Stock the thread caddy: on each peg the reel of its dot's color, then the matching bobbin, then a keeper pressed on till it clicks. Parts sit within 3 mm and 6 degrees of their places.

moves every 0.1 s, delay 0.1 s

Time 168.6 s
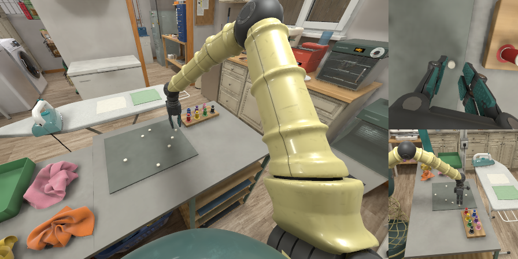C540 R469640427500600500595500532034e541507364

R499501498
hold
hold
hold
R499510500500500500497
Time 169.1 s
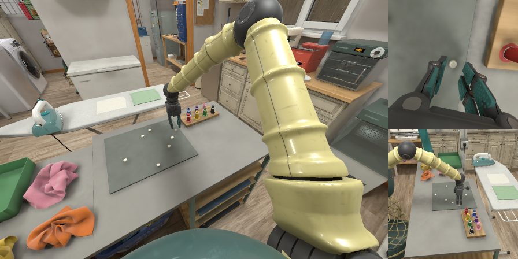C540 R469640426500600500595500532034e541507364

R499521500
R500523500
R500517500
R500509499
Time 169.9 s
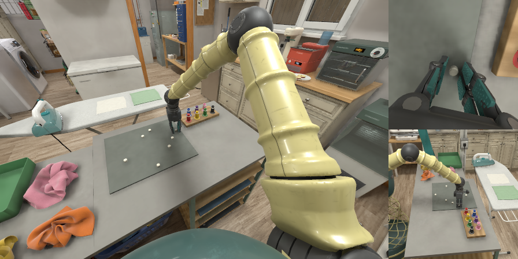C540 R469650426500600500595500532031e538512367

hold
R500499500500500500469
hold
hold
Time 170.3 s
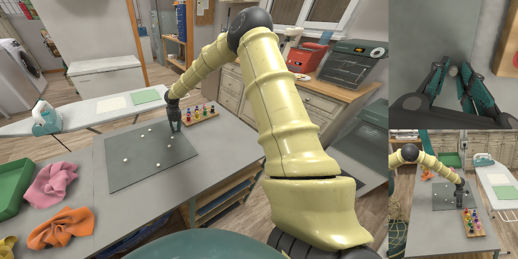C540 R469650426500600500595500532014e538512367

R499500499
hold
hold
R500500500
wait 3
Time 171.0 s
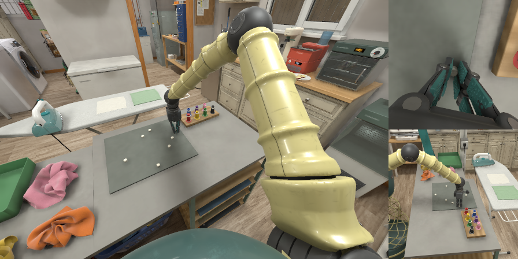C540 R469650426500600500595500532013e538512367

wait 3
R503489503
R507476507
R514464515e521489495
R520460523e526492496
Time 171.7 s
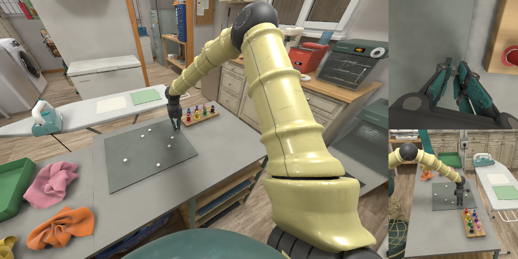C540 R472641430500600500595500532013e542509365

R526460529e526494497
R528463531e523496498
R527469531e519500500
R526475531e515503502
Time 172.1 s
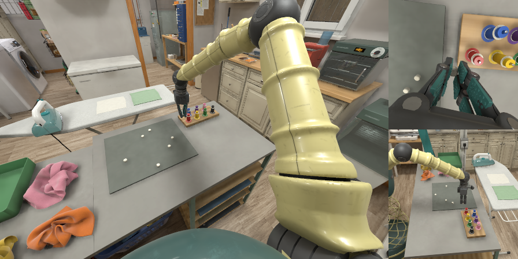C540 R483625443500600500595501532013e553507365

R521485524e510504502
R514493516e506504502
R507498508
R503499504
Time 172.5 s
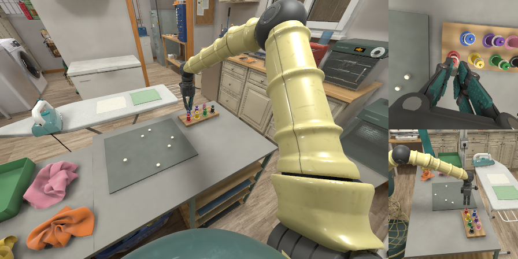C540 R490621451500600500595500532013e556509365

hold
hold
hold
R498508498
R497516497
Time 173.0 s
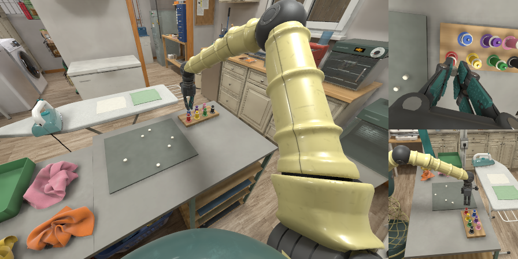C540 R490621451500600500595500532013e556509366

R497519498
R499514500
R500510500
R500507500
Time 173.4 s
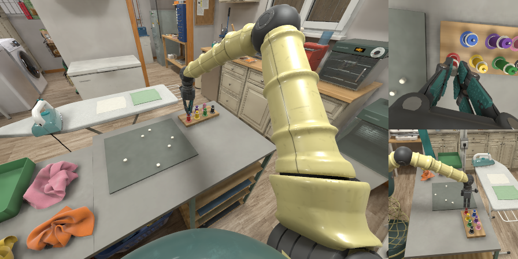C540 R490628450500600500595500532013e554512367

R500507499
R500507499
R500507500
R500504500
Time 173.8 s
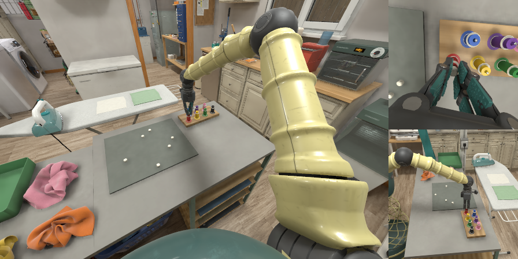C540 R489631450500600500595500532013e554513368

R500504500
hold
hold
R500502500500500499518
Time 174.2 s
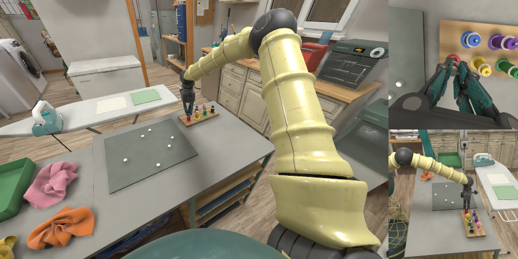C540 R489631450500600500595500532013e554513368

R500501500
R500499500500500500500
hold
hold
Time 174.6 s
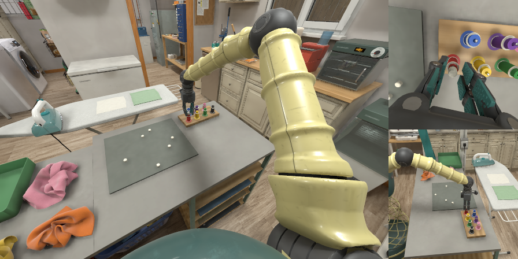C540 R490631450500600500595500532031e554513368

hold
hold
R500489499e504497499
R499478497e506491495
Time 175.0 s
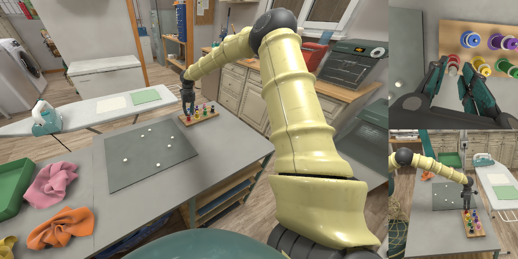C540 R490630450500600500595500532031e555513367

R493474487
R485479475
R479494466
R476510461
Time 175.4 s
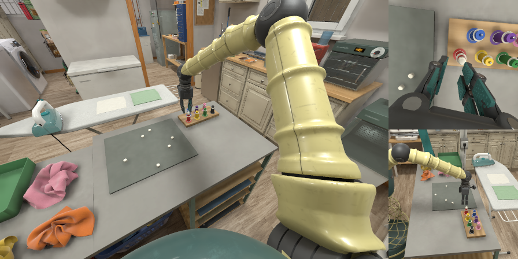C540 R484622441500600501595500532031e554504363

R476521459e486492495
R476522460
R476522459
R477521460
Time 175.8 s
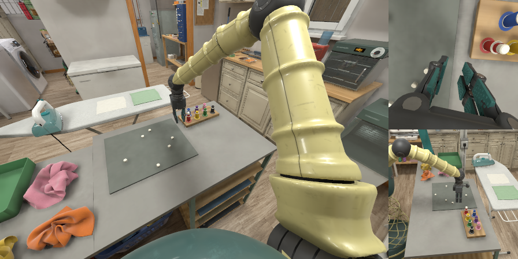C540 R474632424500600501595499532031e546501360

R479520463
R482518469e484499498
R487512478
R492507486
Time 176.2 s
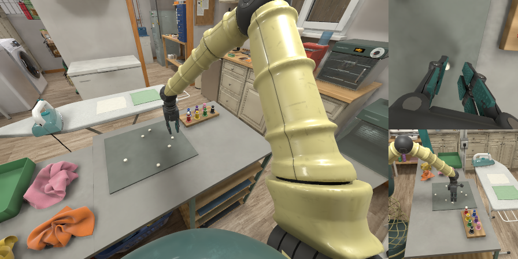C540 R467639410500600501595499532031e538499358

R496503492
R498502496
R499501499
hold
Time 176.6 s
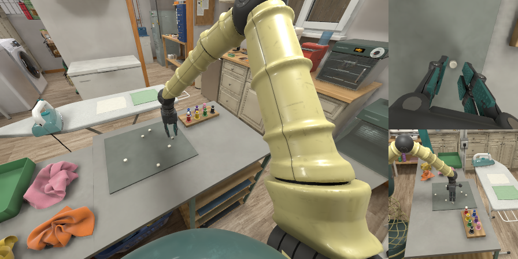C540 R465640408500600500595500532031e537499358

hold
hold
R500510500
R500521500
R500523500
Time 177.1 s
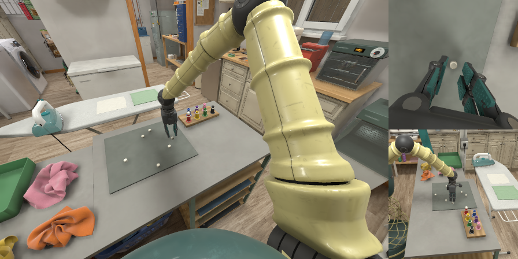C540 R465643408500600500595500532031e535502360

R500516500
R500509499
R500505500
R499502500
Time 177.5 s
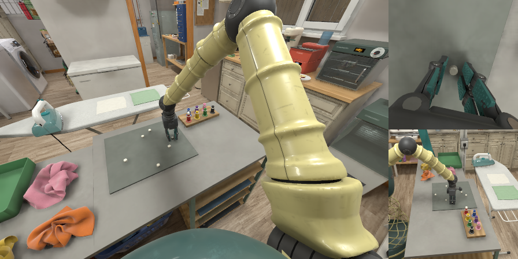C540 R465650408500600500595500532031e533504361

hold
hold
hold
hold
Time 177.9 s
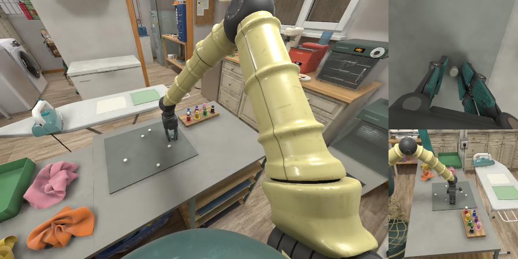C540 R465650408500600500595500532031e533504361

R500500500500500500469
hold
hold
hold
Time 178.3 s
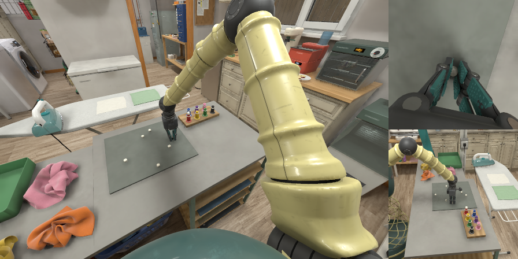C540 R465650408500600500595500532013e533504361

hold
hold
R501490503
R504479509
R509473521e522497500
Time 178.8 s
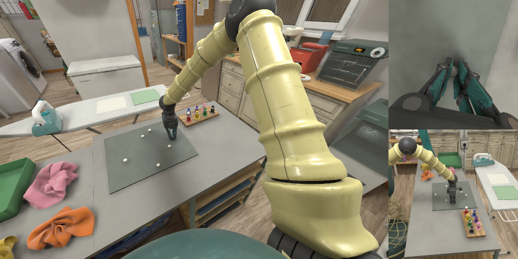C540 R466646410500600500595500532013e535502360

R514473532
R517476541
R517477543
R517478542
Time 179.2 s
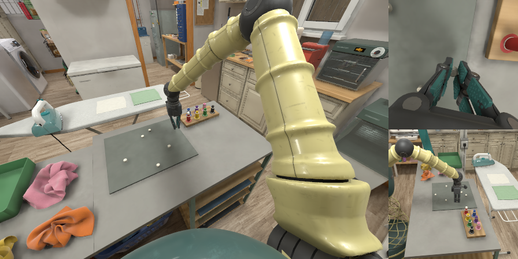C540 R472635426500600500595500532013e545504362

R518478543
R518479544e512512509
R518480544e511515510
R518483544
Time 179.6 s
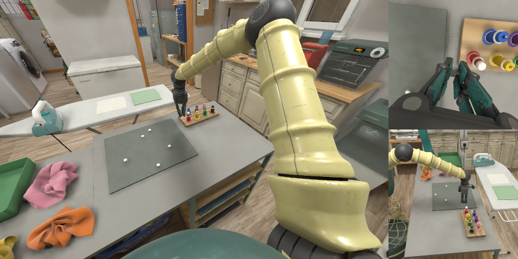C540 R480626445500600500595500532013e550510366

R518487544
R517490542
R515495537
R511498526
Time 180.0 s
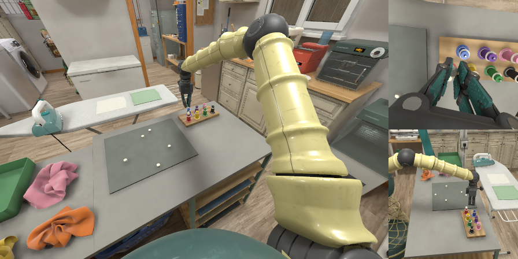C540 R488621463500600499595500532013e550518370

R506499516
R502498508
R500498503500500500500
R500499501
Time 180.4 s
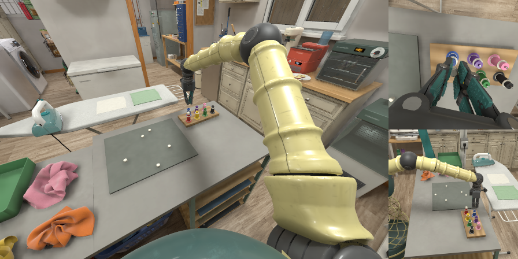C540 R489621468500600500595500532013e549521372

hold
hold
hold
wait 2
R499509499
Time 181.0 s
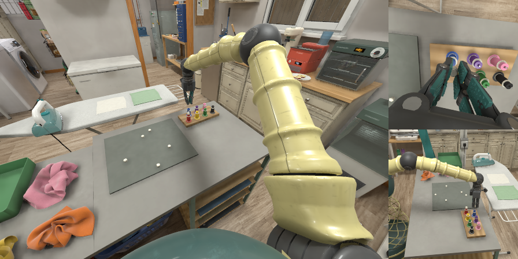C540 R490621468500600500595500532013e549521372

R498517497
R498519498
R499514499
R500510500
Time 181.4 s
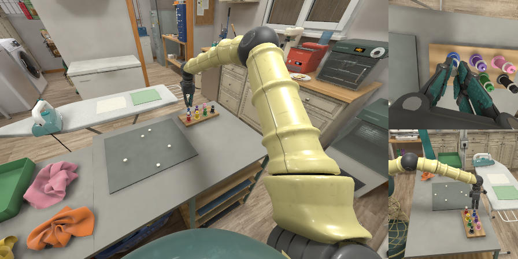C540 R489628467500600500595500532013e548524373

R500507500
R500507500e502505502
R500507499e502504502
R500506500e501504502
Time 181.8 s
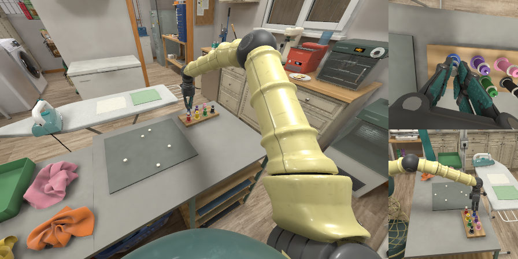C540 R489631468500600500595500532013e548525374

R499504500
hold
hold
hold
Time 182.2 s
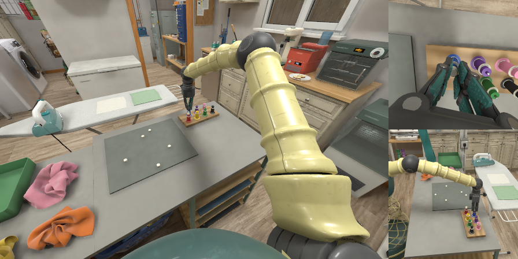C540 R489632468500600500595500532013e548526375

R500502499500500500518
R500501499
hold
hold
hold
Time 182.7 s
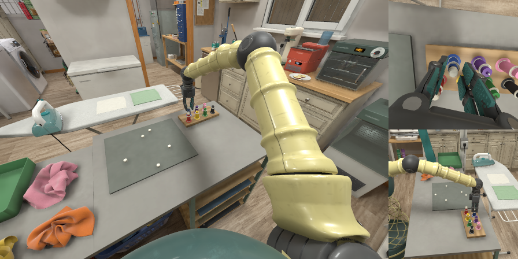C540 R489632467500600500595500532031e548526374

R499499500
hold
hold
R500488499
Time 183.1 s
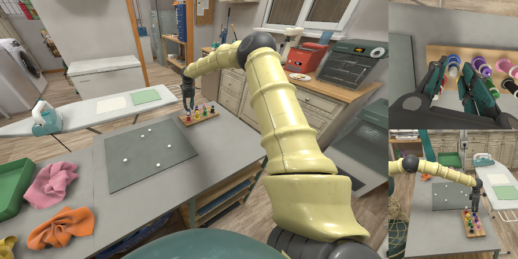C540 R489632467500600500595500532031e548526374

R498476498
R487470491
R474474483
R463489476e484487493
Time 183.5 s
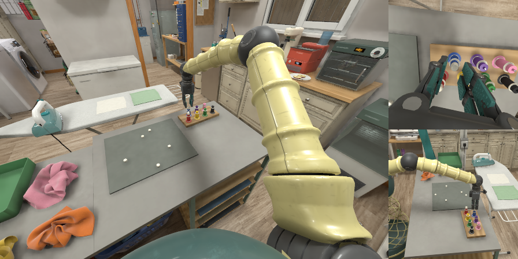C540 R485623465500600500595500532031e546519371

R458505473e480494496
R456514472e476497497
R457515473e474498497
R457515472e474499497
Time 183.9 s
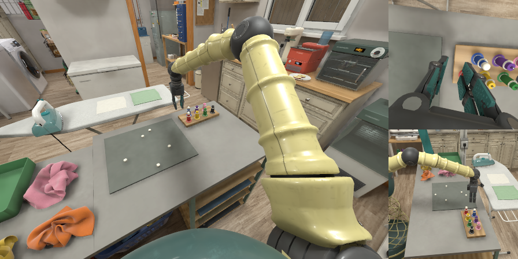C540 R468625454500600500595500532031e536517369

R457515472e473500496
R457516472e472501496
R457516473e472503496
R457515472e471503495
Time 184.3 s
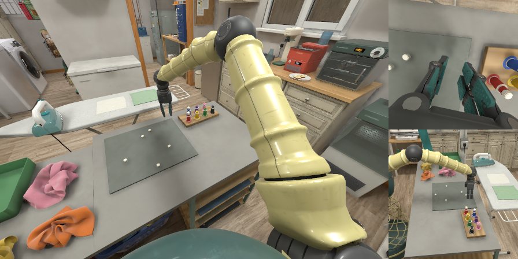C540 R449632442500600500595500532031e524517367

R458515472e470504494
R461513475e472505494
R465512478e475506495
R475509484
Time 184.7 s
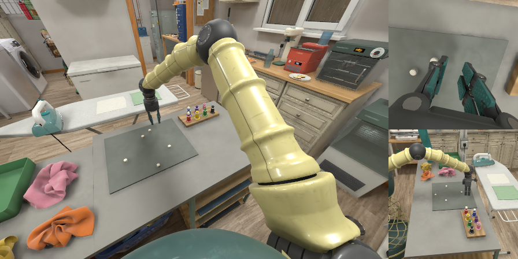C540 R432638431501600500595500532031e512519365

R484505490
R492502495
R496501497
hold
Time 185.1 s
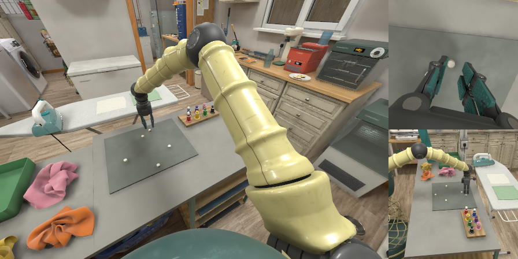C540 R426640427500600500595500532031e508520364

hold
hold
hold
R499511500
R499521500
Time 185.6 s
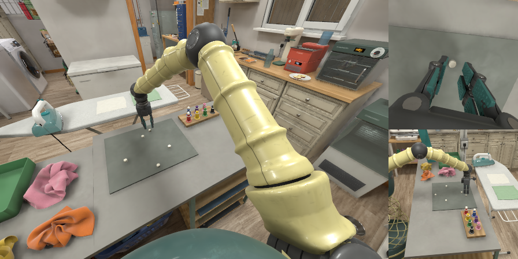C540 R426640426500600500595500532031e508521364

R499523499
R499517500
R500509499
R500505499
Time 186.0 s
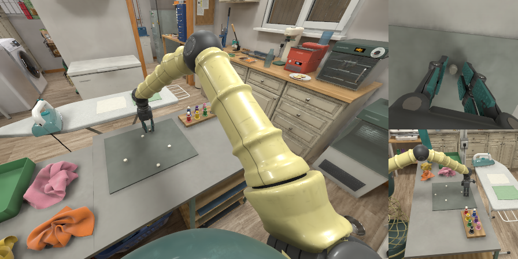C540 R425649426500600500595500532031e506525366

hold
R500501500
hold
hold
R500500500500500500469
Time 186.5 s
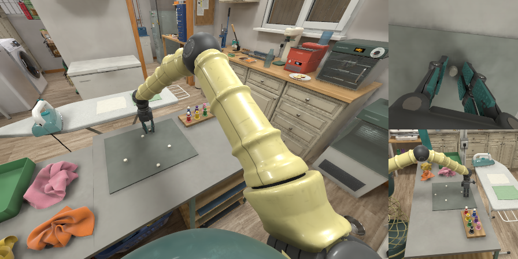C540 R425650426500600500595500532031e506526366

hold
hold
hold
hold
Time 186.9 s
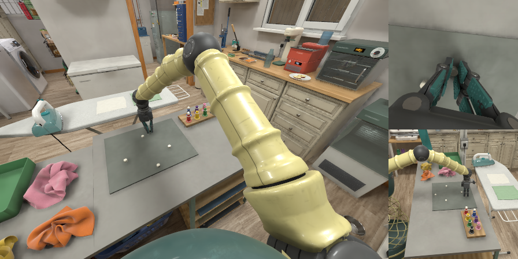C540 R425650426500600500595500532013e506526366

hold
R505489501
R512478504e515487499
R527472511e527483501
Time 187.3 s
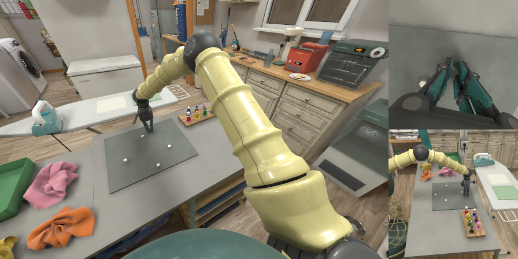C540 R428646427500600500595500532013e509523365

R540475517e534484503
R547478520e538485504
R549480520e538487503
R549481520e537489502
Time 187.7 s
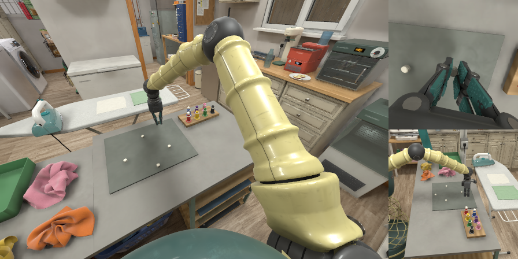C540 R447636435500600500595500532013e524516367

R548481519e536490501
R548481520e536491500
R548481520e535493500
R550483520e535495499
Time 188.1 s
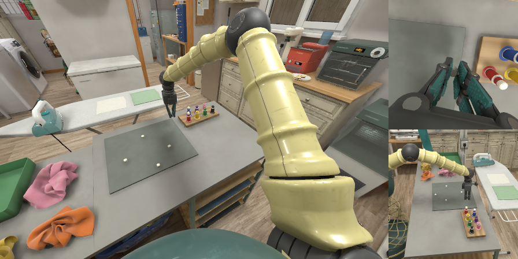C540 R467628444500600500595500532013e540512367

R550484521e534496499
R550486521e533498499
R550490521e531501500
R548494520e529503500
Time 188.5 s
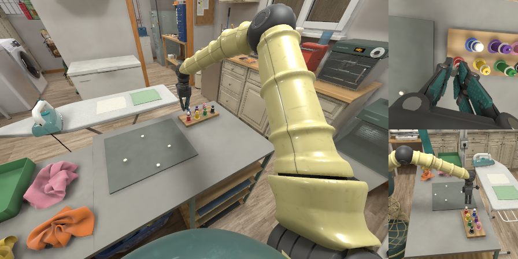C540 R489622453500600500595500532013e555511367

R544496518e525504501
R532498513e517504500
R519499508e510503500
R509499504
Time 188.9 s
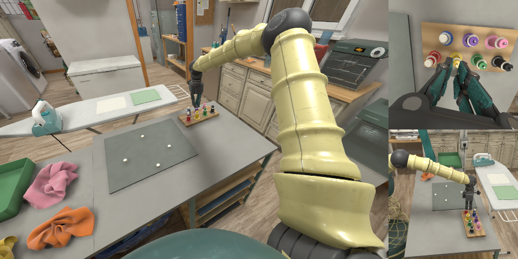C540 R504621459499600500595501532013e563513367

R505499502
hold
hold
hold
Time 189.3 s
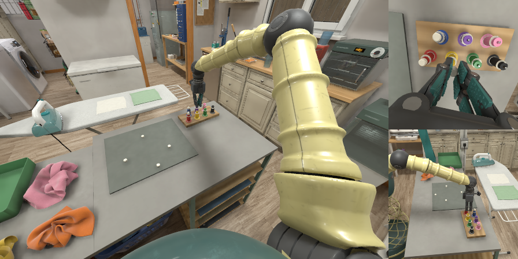C540 R505621460500600500595500532013e564513367

hold
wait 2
R499499499
hold
hold
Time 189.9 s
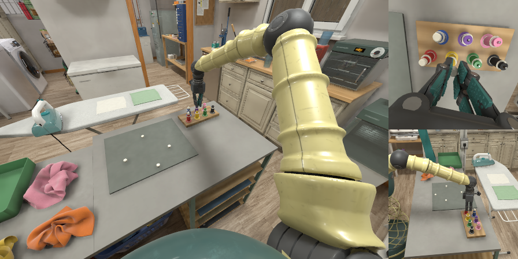C540 R505621460500600500595500532013e564513367

hold
R498508499
R497516498
R497519498
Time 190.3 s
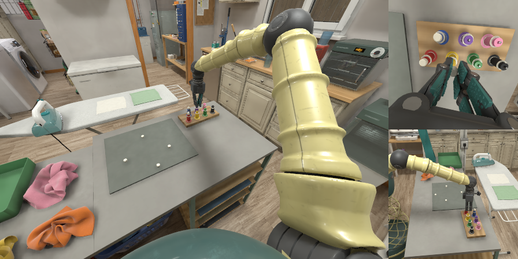C540 R504623460500600500595500532013e563514368

R499515499
R500511499
R500507500
R500506500
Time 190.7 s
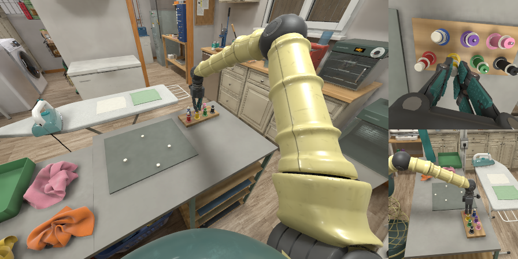C540 R504629459500600500595500532013e562516369

R499506500
R499506499
R500504499
hold
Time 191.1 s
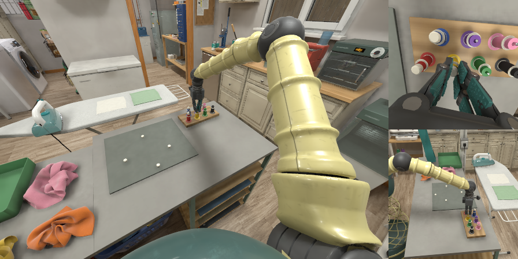C540 R504632459500600500595500532013e562517370

hold
R499503500
hold
hold
R499502499500500500518
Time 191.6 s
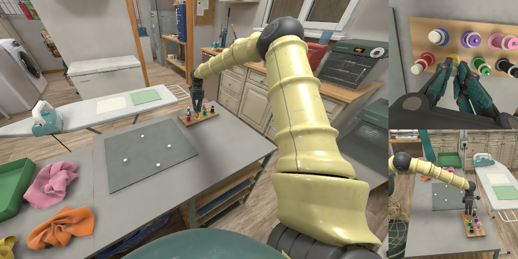C540 R504632459500600500595500532013e561517370

R499500499
hold
R500498500
hold
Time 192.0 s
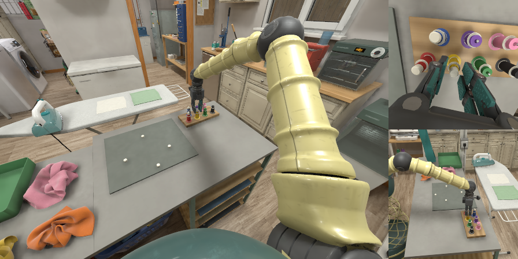C540 R504632459500600500595500532031e561517370

hold
hold
R500487499e506496497
R499475497
R491470485
